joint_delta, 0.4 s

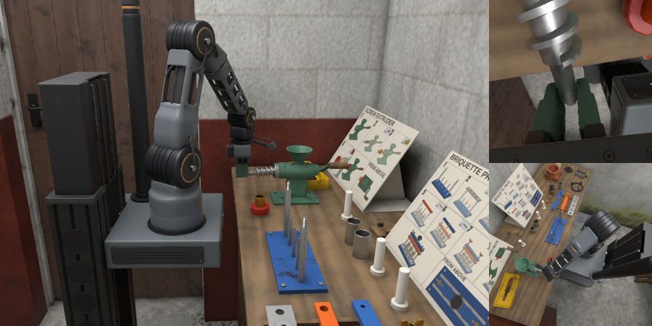R joints -56 9 132 0 40 54, 240 269 901, 0 -1 -100, 4 -100 1, 16. Torso joints 459. Base. Camera 213 -995 1366, 3 95 -32, 100 -3 1

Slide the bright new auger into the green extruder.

R560534440496524444484 B500500500
